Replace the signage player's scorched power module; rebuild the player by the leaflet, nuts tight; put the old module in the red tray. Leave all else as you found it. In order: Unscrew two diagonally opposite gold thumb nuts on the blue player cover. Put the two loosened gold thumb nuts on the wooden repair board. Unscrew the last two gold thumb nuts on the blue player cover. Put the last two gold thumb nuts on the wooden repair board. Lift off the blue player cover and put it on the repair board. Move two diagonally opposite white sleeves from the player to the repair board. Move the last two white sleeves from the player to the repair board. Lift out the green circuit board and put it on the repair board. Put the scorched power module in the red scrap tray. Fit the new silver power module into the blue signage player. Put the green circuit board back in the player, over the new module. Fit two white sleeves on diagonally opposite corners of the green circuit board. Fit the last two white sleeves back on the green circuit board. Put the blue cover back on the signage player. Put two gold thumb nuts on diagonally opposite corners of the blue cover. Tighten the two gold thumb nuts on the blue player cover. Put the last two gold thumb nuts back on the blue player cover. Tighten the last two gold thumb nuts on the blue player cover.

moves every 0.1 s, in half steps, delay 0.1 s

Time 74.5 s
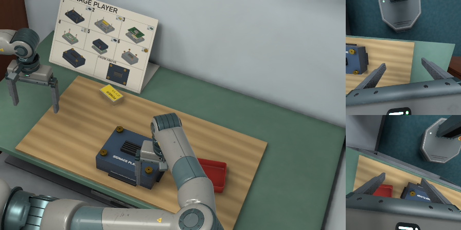C545 R510815489500600500402500519128e528741406 L405803557500600500402500519128e320747560

R498498499 L498498499
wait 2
R497500500502504501500
R496504502502506504500e510522500 L497498498
R495506504503508507500e514534500
R495510507504510508500e517542500
R493512510505512511500e519548501
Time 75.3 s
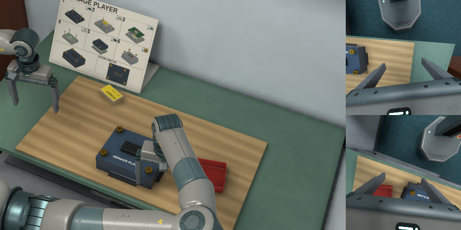C545 R510816490498600501402498521128e529744406 L405803557500600500402500519128e320747560

R490514515506514512500e522556503
R487518518505516513500e525566506
R485520524506516516500e527574514
R482520529504518518500e527578524
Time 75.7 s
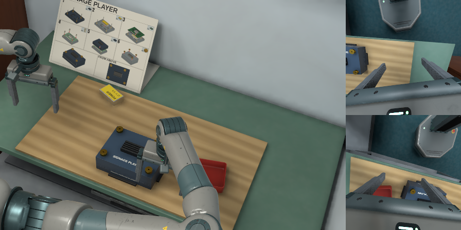C545 R509818492492600504404491528128e531752406 L405803557500600500402500519128e320747560

R478520534504518518500e527582531
R472520539503518520500e528588537
R468520546503516520500e526588546
R463518552501516520500e527588556
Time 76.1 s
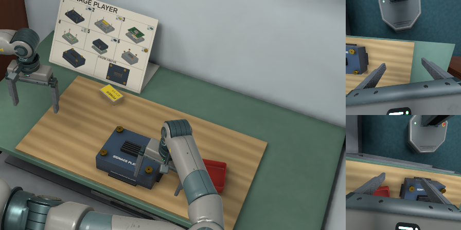C545 R506822497482598508409481537128e536764409 L405803557500600500402500519128e320747560

R458518556499516519500e523580568
R454516561497518518500e522576579
R452512564494518515500e516572588
R450508567492518514500e513562595 Le504500501
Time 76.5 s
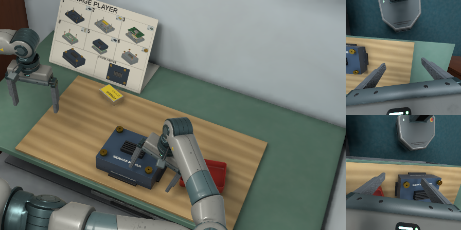C545 R500825506473596510416471545128e539777419 L405803557500600500402500519128e320747560

R447506571490518510500e511552601
R446502572490520507500e505538607
R443498573488520504500e500526613
R445494571487520501500e495516614
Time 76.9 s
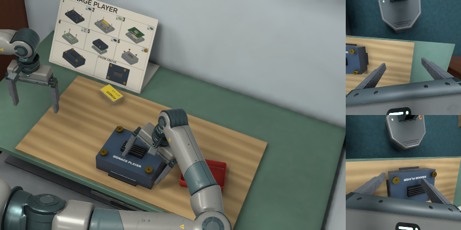C545 R493827517467594508423468555128e541786434 L405803557500600500402500519128e320747560

R434488579490520500500e491502616
R427482586491520499500e487492616
R424476591495522497500e483480611
R426472587498522496500e481474599
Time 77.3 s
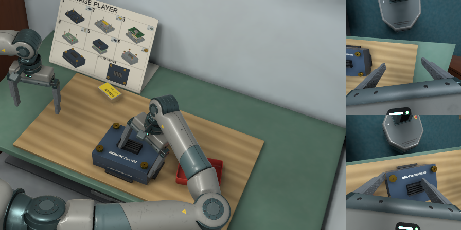C545 R488826524471596500428479567128e540787452 L406803556499600500402499519128e321747560

R442470572497522490500e478464587 Le507502500
R452464564499522487500e474458585
R455466564500522486500e471454582
R454466565503520485500e471448572
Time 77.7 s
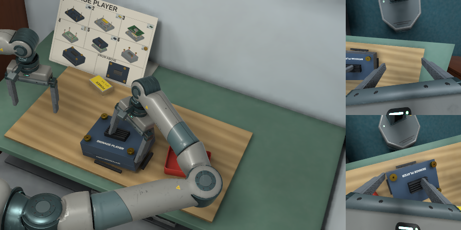C545 R479822535478597496435488575128e536781469 L405803556500600500402500519128e320747560

R455466564506520485500e470446562
R460468557508520486500e472450554
R461470551509520487500e474454543
R466474547510520490500e478460534
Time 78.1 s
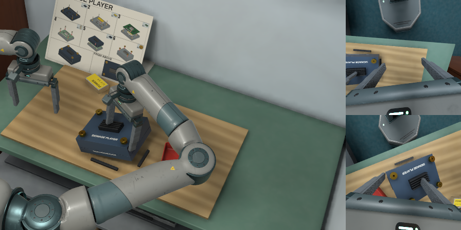C545 R475817542490599494441499581128e531772481 L405803557500600500402500519128e320747560

R469478544511518491500e481466526
R471484541513516495500e486472517
R474490540515514496500e491480509
R476496534516512499500e496488502
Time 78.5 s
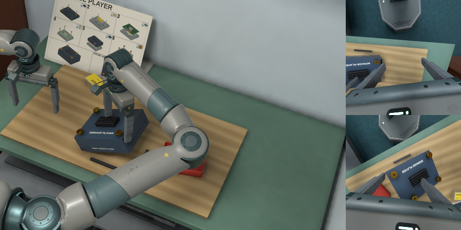C545 R473811545499600493448506585128e526764488 L405803556500600500402500519128e320747560

R477500533e500494497
hold
R481510526
hold
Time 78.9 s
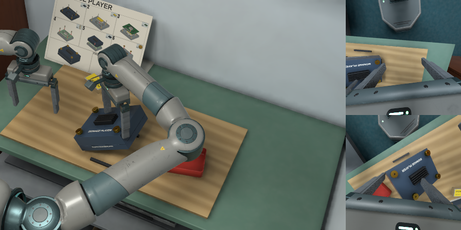C545 R472809547504600493451508587128e523760491 L405803556500600500402500519128e320747560

hold
B500499500
B500492496
B500481490
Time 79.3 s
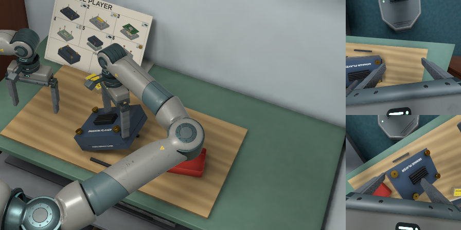C545 R472809547504600493451508587128e523760491 L405803556500600500402500519128e320747560

B499468484
B498456478
B497447472
B496440469
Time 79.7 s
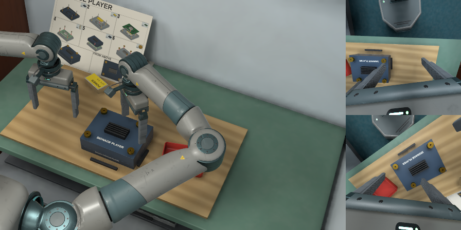C545 R490811542501600498457502590128e539761480 L426803552500600499403500524128e338747559

B496437468
B496436468
B497439468
B497444471
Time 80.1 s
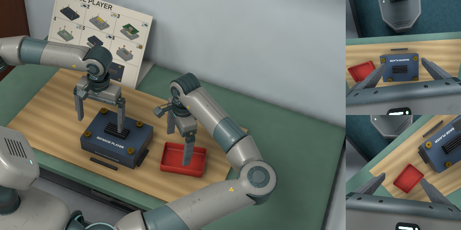C545 R528811522500600500466500594128e569762456 L464803538500600500406500533128e376747555

B498451475
B499461480
B499472486
B499485492
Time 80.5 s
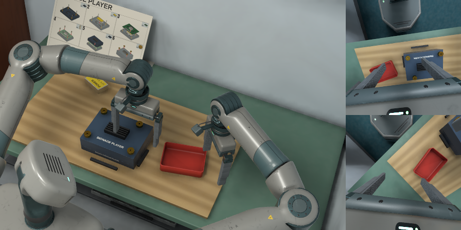C545 R553811506499600500473500596128e592761436 L491803527499600500408499540128e406747549

hold
hold
hold
hold
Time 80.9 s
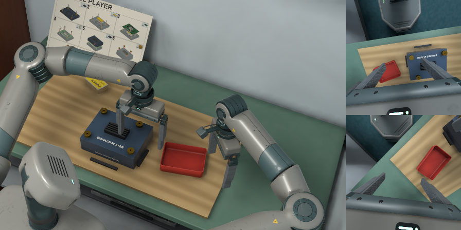C545 R555811505500600500473500596128e595761432 L493803526500600500408500540128e411747548

hold
hold
hold
hold
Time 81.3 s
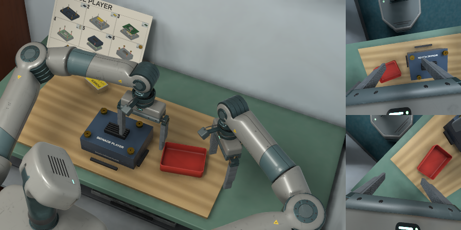C545 R556811504500600500473500596128e595762432 L494803525500600500409500540128e412747547

hold
hold
hold
E508500
E531501
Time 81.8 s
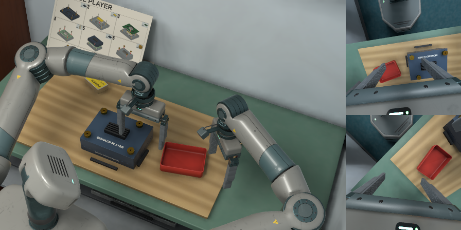C545 R555811505500600500473500596128e595762432 L493803526500600500408500540128e412747547

E565503
E597504
E618505
E622505
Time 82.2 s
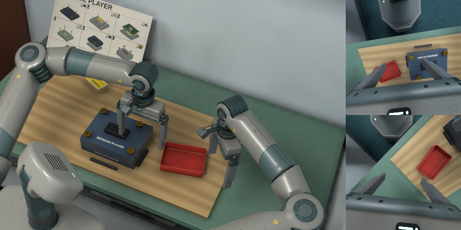C545 R555811505500600500473500596128e595762432 L493803526500600500408500540128e412747547

E608505
E579503
hold
hold
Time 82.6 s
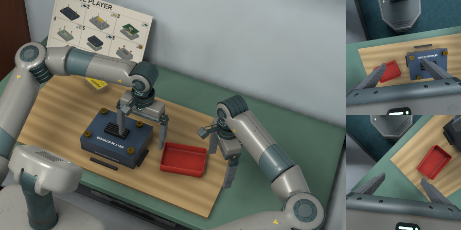C545 R555811505500600500473500596128e595762432 L493803526500600500408500540128e412747547

hold
hold
hold
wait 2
R486498504500502500460 L477504517500492500500
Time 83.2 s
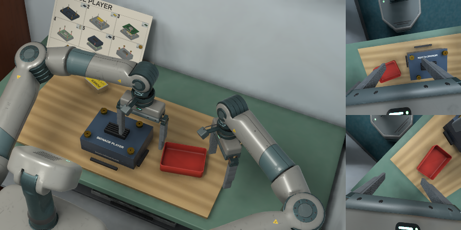C545 R555811505500600500473500596128e595762432 L493803526500600500408500540128e412747547

R476498510500506500460 L453510538502482499500
R462500519499510498460 L422520562502470499500
R450500526499514498467 L402526580499462498500
R443502529500516500500 L391530589500456500500
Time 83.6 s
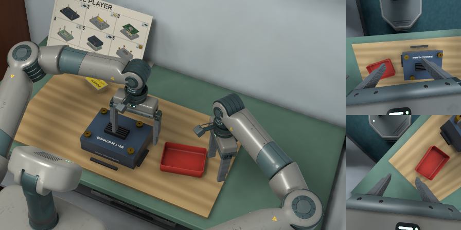C545 R552811506500600500477500597071e594761434 L486805532500600500405500531128e406748549

R440502528502518499500 L387532595500454500500e377526519
R440502528502518499500 L386532594500454500500
R440502528500518500500 L384530594500454500500
R439502531500518500500 L384532594500454500500
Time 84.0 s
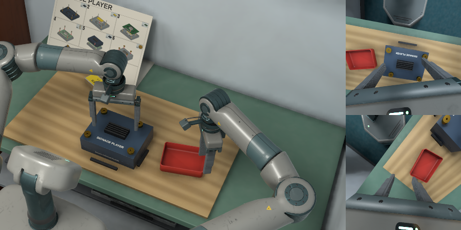C545 R543812511501600500486500599062e591760442 L469810547501600500400501506128e387752553

R437502532500518500500e471488554 L385532596501454502500
R437502532500516500500e468486556 L385534596501454502500
R439500531500516500500e470486550 L385534596501454502500
R441502530501518502500 L384534594500454500500
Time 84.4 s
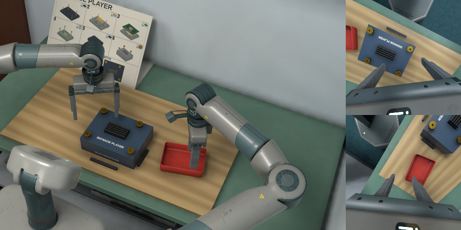C545 R534812517501600500496500600062e587758450 L451816562500600500402500481128e369757553

R441502530501518502500 L384534594500454500500
R440502528500518500500 L384532594500454500500e423526484
R440502528502518499500 L387532595501454502500e431522482
R441502530502518499500 L387532595503454501500
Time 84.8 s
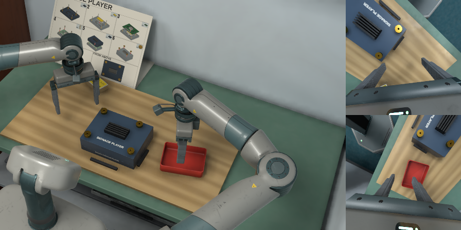C545 R524813522500600499505501600062e582756458 L433821578501600499410500457128e354762551

R441502530503516501500 L387534595503454501500
R441502530501516502500 L386536594503454501500
R441502530500518500500 L386536594501454502500
R441502530500518500500 L388536593501454502500
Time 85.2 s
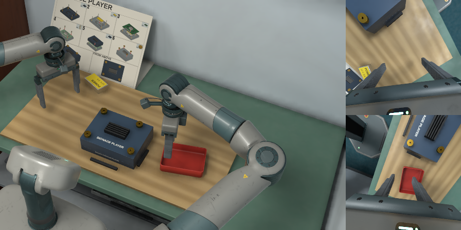C545 R515813527500600500515500599062e576755466 L415827593500600500423500436128e344766548

R440502528500518500500 L389536595503454501500
R441502530501518502500 L389538595503454501500e485520496
R443502529501518502500 L390538592503456501500e496516502
R443502529503516501500 L396540587503458501500
